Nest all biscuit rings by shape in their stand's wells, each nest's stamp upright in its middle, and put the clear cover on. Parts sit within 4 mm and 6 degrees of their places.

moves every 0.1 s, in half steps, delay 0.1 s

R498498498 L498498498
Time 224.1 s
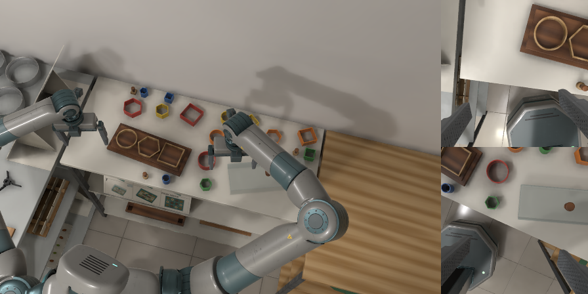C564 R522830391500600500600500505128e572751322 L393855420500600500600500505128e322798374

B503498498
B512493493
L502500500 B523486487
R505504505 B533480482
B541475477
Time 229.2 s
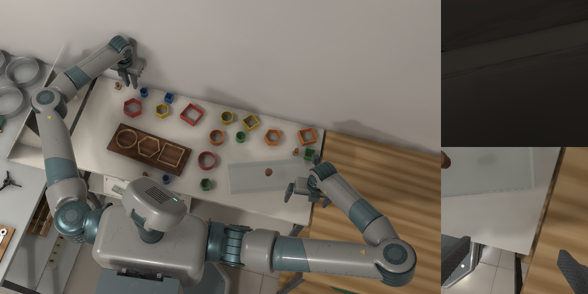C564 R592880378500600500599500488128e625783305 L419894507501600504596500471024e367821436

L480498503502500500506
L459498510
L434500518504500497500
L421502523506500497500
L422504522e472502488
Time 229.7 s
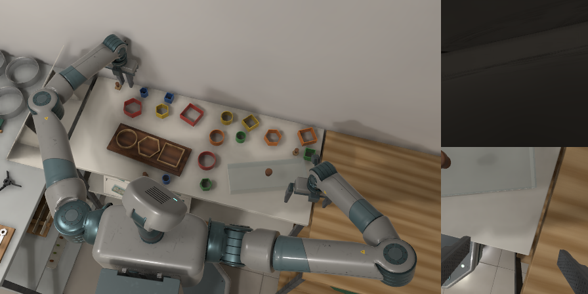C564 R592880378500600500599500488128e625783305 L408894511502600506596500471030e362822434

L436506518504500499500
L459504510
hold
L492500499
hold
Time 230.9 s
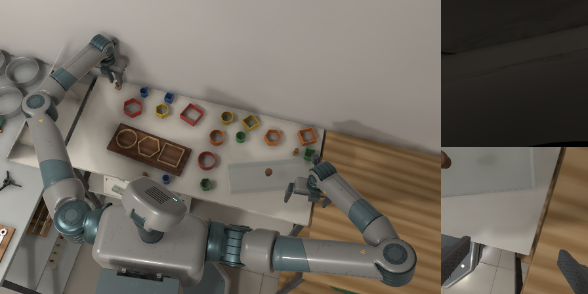C564 R592880378500600500599500488128e625783305 L402898513502600508596500471030e359824433

L498522498
hold
hold
hold
L500498498502500500483
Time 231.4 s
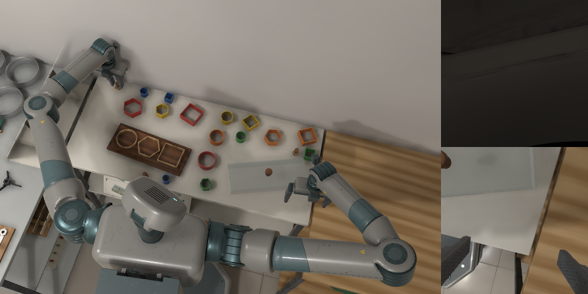C564 R592880378500600500599500488128e625783305 L402902513502600508596500471030e359826433

hold
hold
L498498498
R498502512500500500460 L498484498500500500496
R500508540500504500460 L498456498
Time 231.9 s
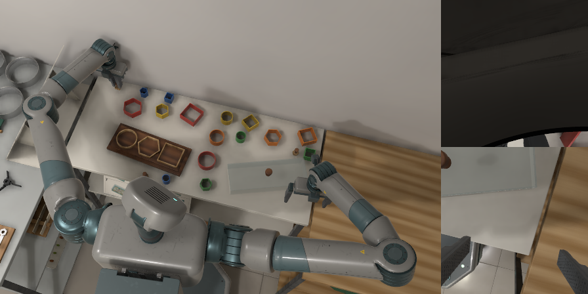C564 R592880378500600500599500488127e625783305 L401902513502600508596500471016e359825433

R499512557500504500460 L501442496
R500512555500504500460 L507452491
R499508547500504500460 L510472486
R500506538502504500473 L509484482
R501508534502504500500e517658532 L509488480e498490500
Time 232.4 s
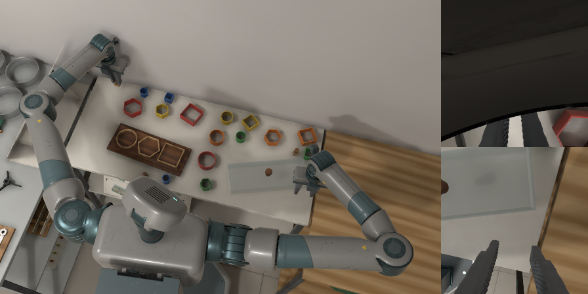C564 R592882390500600499599500485031e631803315 L403893511502600508596501471016e357822432

R501508534502504500500e506688541 L511488480
R500508536e496682553 L513488482
R500510553500504498500e486664577 L522486470
R498516579500506498500e472654608 L538484445498502498500
R496522606500508498500e463636627 L555482423
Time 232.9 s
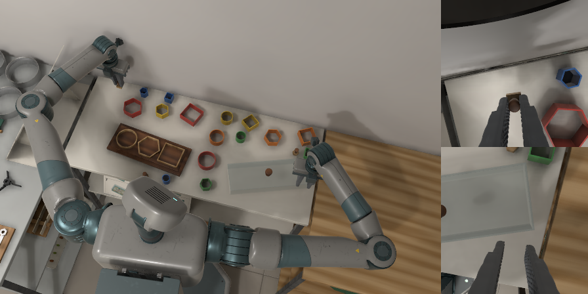C564 R593885400499600500598501481031e630837326 L407891505502600508596501471016e355819431

R495524624500510498500e462590635 L568484406
R496526632500510498500e466542631 L575486397498502500500
R499526636502510498500e469508624 L576490393
R498526632502510498500e471490612 L578490391498504498500
R499530613504510497500e476482591 L578492391
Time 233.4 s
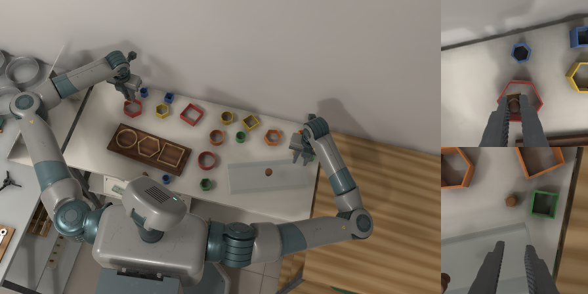C564 R592891428499600498597500474031e623848353 L423888485502600508595501469016e352818430

R501528587e482480566 L580494392
R502520550504504499500e491486534 L580496392
R503508522 L580496390500502500500
L580498390
L580500390
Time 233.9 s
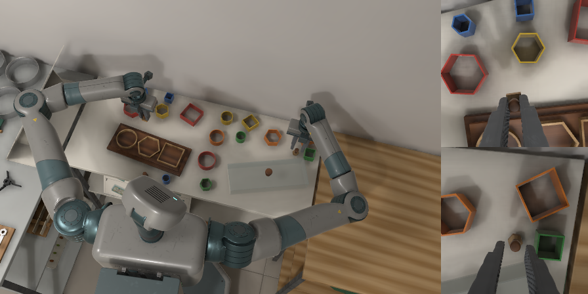C564 R592895440500600500596500471031e621845362 L442888460502600509595501468016e357817432

L578504393498502498500
L579504395498504498500e567502528
L579506395e575500529
L575504397
L565504409
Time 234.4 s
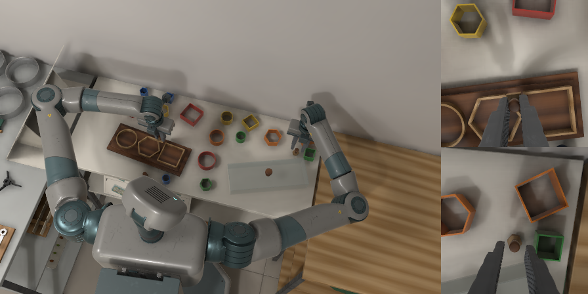C564 R592895440500600500596500471031e621845361 L458889439503600508594500466016e371818438

L550504430
L530502457
hold
hold
L497498496500502500500
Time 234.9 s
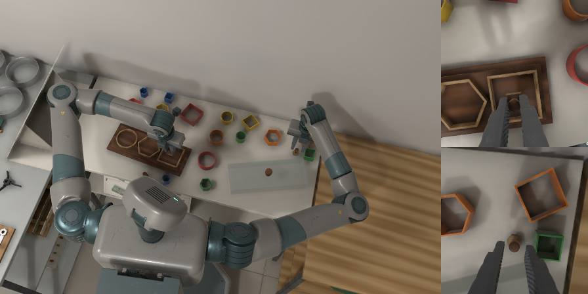C564 R592895440500600500596500471031e621845361 L465889430503600508594500466016e379819441

hold
hold
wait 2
R497496496
hold
hold
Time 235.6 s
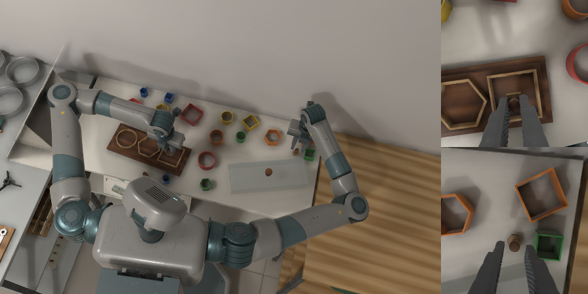C564 R592895440500600500596500471031e621845361 L465889430503600508594500466016e380818441

R498496498
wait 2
R498504498 L498502498
R498514498 L500510498
R498528498 L500526498500498500500
R498536500 L500538498
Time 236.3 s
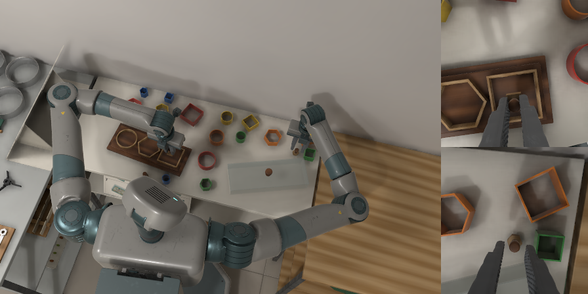C564 R592897440500600500596500471031e621846361 L465891430503600508594500466016e380820441

R498532498 L498538498
R498520498 L498528498
R498510498
hold
hold
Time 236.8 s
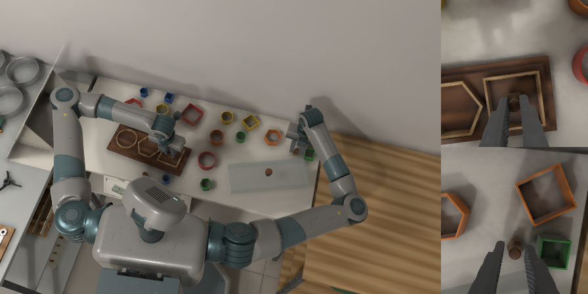C564 R592902440500600500596500471031e620847360 L465897430503600508594500466016e380823441

hold
R498496498500500500482 L497502496500500500513
hold
hold
hold
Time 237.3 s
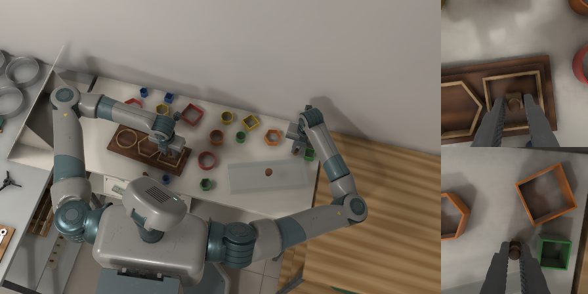C564 R592902440500600500596500471016e620847360 L465897430502600508594500466029e380824440

R500482498500500500496 L498484498
R500454498 L498460498
R486438498e500476516 L492450513500502500500
R461440498e498472525 L481462535500506500500
R429454499e491478536 L468478566500510498500
R399466500e483478549 L456490592502514498500
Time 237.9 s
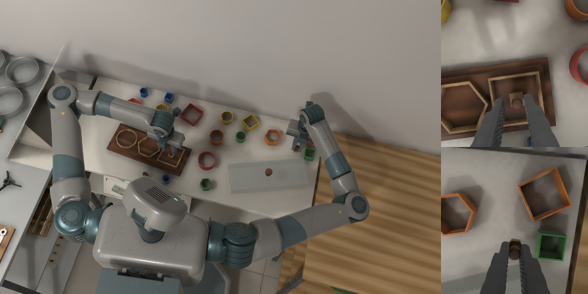C564 R589893440500600500596500471016e621843363 L463890434503600508593500464029e376819440

R378476499e479476558 L446494610502516498513
R370482496500502500500e472478565 L444496618502518500500
R366488497e466480570 L442498620504518499500
R366490497e459484575 L444500620504518499500
R366492497e453490578 L444506620504516499500
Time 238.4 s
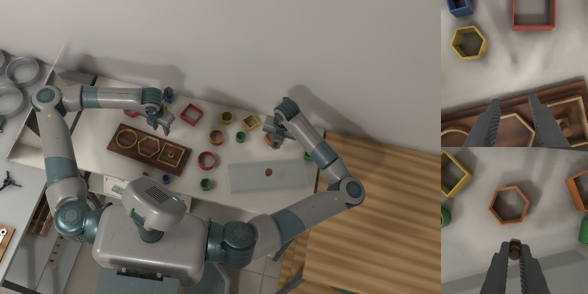C564 R563889440501600500596500470016e615838377 L452890458505600508588499453042e365818436

R366492497e446484583 L442508620504516497500
R366492497e440486584 L442512618504518497500
R366492497e432490585 L444512618504518499500
R366494495e426480586 L444516618504518499500
R366496497e420482585 L444518618504516499500
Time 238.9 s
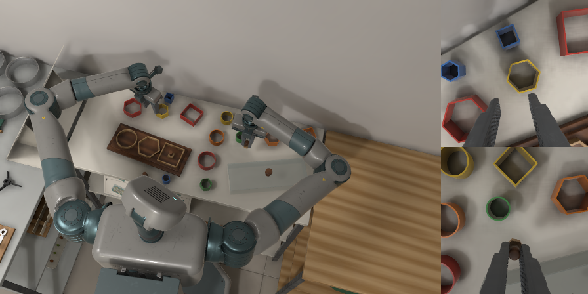C564 R534888439500600500595500470016e602835395 L440892484507599508581499442042e363820435

R368496496e414490582 L448518609504516499500
R366496497e405502580 L456516594504514499500
R366498497e399502577 L470510567504510501500
R366498497500502502500e398480573 L483504537
R368498496e395476567
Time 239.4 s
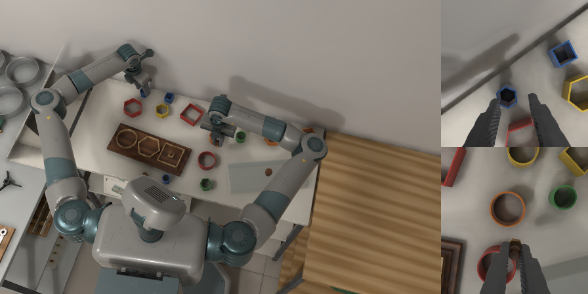C564 R505888439500600500595500470016e582832412 L431896504508599508575499434042e367822436

R368498496e388482562
R368500496 L502498498502500500500
R368502496
R368502496
R368502496
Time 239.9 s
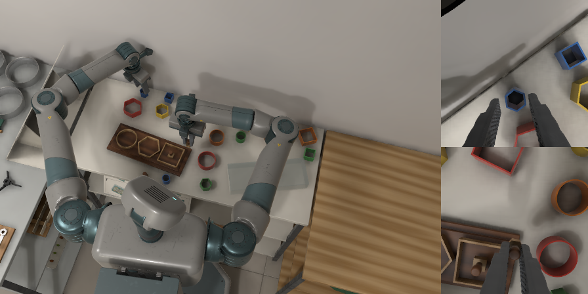C564 R477888439500600500595500469016e557830424 L430896506508599509575500434042e367823436

R368502496
R368504496
R378504497
R394502496
R425500498
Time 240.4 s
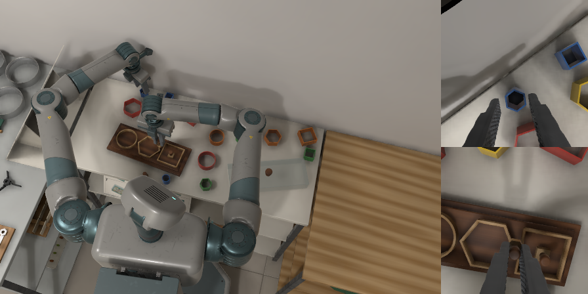C564 R449889439500600500595500469016e530830429 L430896506508599509575500434042e367823436

hold
R488498498
hold
hold
hold
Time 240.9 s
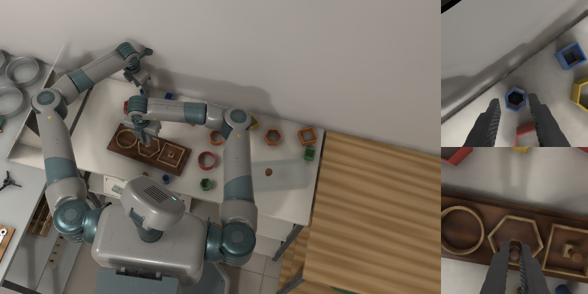C564 R441889439500600500595500469016e525830429 L430896505508599509575500434042e367823436

hold
hold
hold
R504500497 L504498497
hold
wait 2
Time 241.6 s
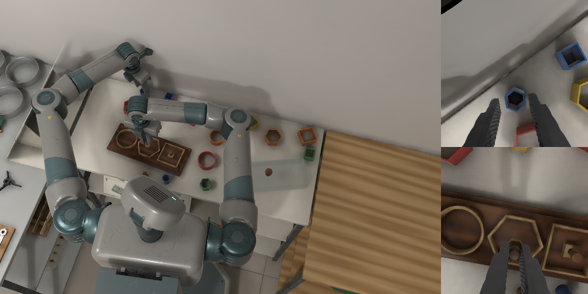C564 R442890439500600500595500469016e526830429 L430896505508599509575500434042e367823436

R504502497500502500500 L502508498
R504508497 L502518498
R504524497 L501528496
R502538498 L501530496
R502536500 L502526498
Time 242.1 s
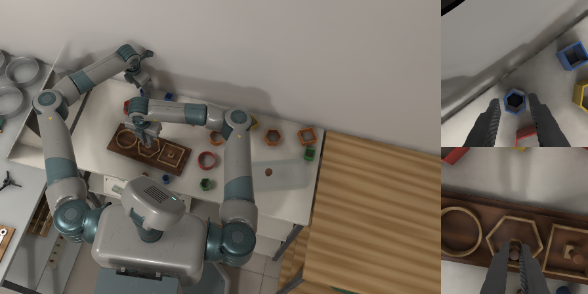C564 R442894438500600500595500469016e526832428 L431901505508599509575500434042e367825436

R502526500 L502516498
R502512498 L502508498
hold
R502500498
hold
R502500498500500500513 L502498498500500500486
